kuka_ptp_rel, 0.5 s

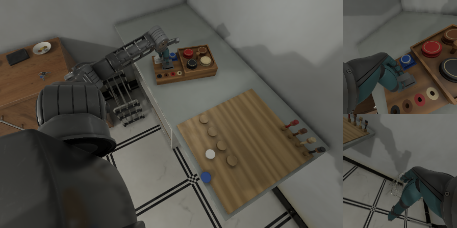R joints -54 54 47 131 58 -57 14, 367 -465 928, 0 0 -100, 100 0 0, 96, tips 15 -12 123, 21 106 124, 4 106 125, -13 107 122. L joints -24 49 34 94 34 -77 70, 361 696 840, 13 -22 -97, -12 -97 20, 15, tips 14 -30 124, 23 -59 125, 6 -60 125, -11 -43 55. Torso joints 358. Base. Head 72 64. Camera 179 59 1501, 14 42 -90, 95 -31 0

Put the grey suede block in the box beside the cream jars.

R: PTP_REL {A1 -0.03, A2 -0.05, A3 -0.04, A4 0.09, A5 -0.07, A6 0.00, A7 0.06}
L: PTP_REL {A1 -2.56, A2 -2.00, A3 -0.75, A4 3.94, A5 -7.65, A6 2.13, A7 4.01}
L: GRIP(0.3)
